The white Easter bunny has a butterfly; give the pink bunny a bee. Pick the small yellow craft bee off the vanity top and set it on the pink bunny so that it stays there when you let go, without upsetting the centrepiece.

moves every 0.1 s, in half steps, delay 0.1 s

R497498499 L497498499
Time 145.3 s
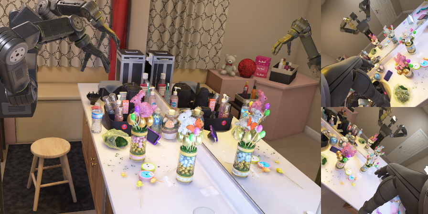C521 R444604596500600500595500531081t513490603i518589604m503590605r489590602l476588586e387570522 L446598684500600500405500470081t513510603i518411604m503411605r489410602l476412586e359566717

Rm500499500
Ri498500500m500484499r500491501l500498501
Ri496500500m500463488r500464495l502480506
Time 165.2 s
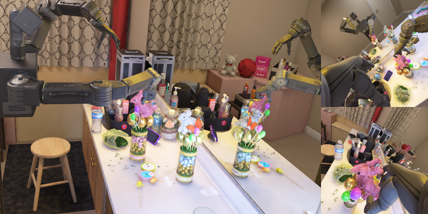C521 R497660663481598503519501598031t513510591i513569591m506536562r492533556l482533550e452624584 L446598684500600500405500470081t513510603i518411604m503411605r489410602l476412586e359565717

hold
hold
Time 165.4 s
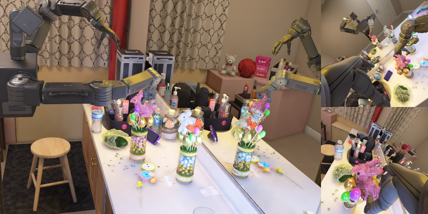C521 R497660663481598503518501598031t513510591i513569591m506536562r492533556l482533550e452624585 L446598684500600500405500470081t513510603i518411604m503410605r489410602l476412586e359565717

hold
R496502497
R496506497
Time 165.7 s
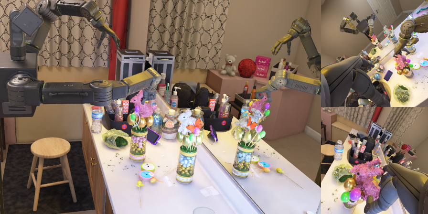C521 R497660663481598503518501598031t513510591i513569591m506536562r492533556l482533550e452624585 L446598684500600500405500470081t513510603i518411604m503410605r489410602l476412586e359565717

R496508497
R496506497
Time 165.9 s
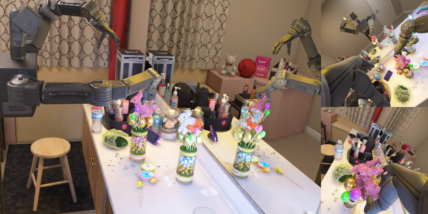C521 R497661663481598503519501598031t513510591i513569591m506536562r492533556l482533550e452624585 L446598684500600500405500470081t513510603i518411604m503411605r489410602l476412586e359565717

R496506497
R496506497
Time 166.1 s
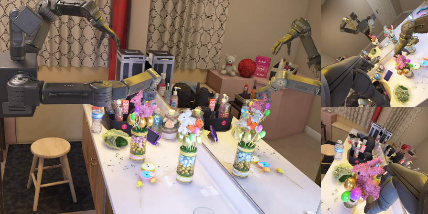C521 R497661663481598503519500598030t513510591i513569591m506536562r492533556l482533550e452624584 L446598684500600500405500470081t513510603i518411604m503410605r489410602l476412586e359565717

R496506497
Ri500500501
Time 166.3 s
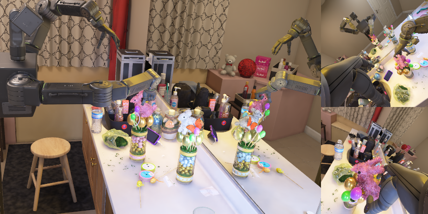C521 R497662663481598503519500598030t513510591i513569591m506536562r492533556l482533550e452624584 L446598684500600500405500470081t513510603i518411604m503410605r489410602l476412586e359565717

R497504499
hold
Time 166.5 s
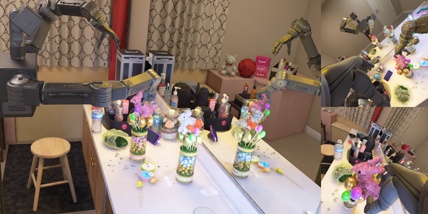C521 R497662663481598504519500598030t513510591i513569591m506536562r492533556l482533550e452625584 L446598684500600500405500470081t513510603i518411604m503410605r489410602l476412586e359565717

hold
hold
